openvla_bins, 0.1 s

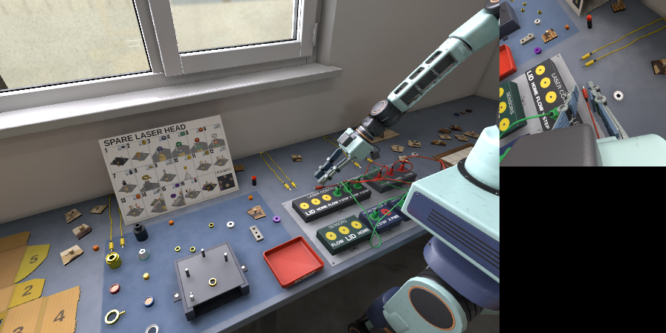R 256 35 870, -59 71 39, -13 -56 82, 24. Base. Camera 587, -4 -82 -57

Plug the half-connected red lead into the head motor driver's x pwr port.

128 129 129 128 128 128 44 128 128 128
